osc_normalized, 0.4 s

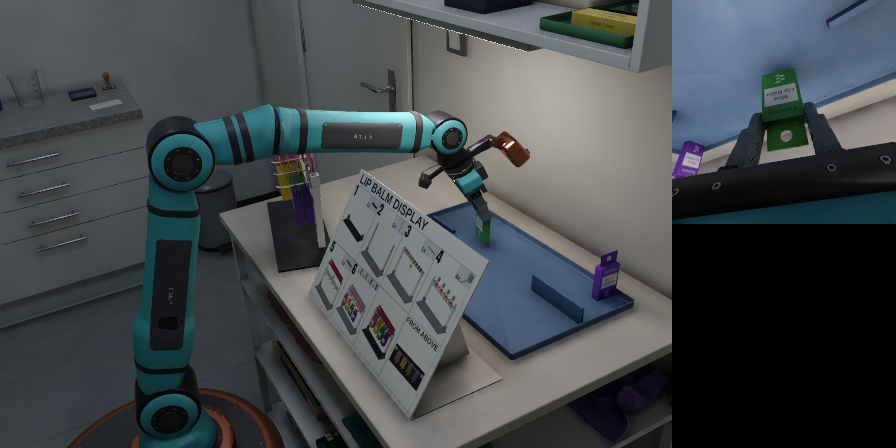R 807 -241 99, 38 -18 -91, 42 91 0, 45. Base. Camera -151 -1142 809, 46 74 -49, 82 -56 -8

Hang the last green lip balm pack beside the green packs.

[-0.192, 0.183, 0.442, 0.000, 0.000, 0.000, 0.21, 0.000, 0.000, 0.000]
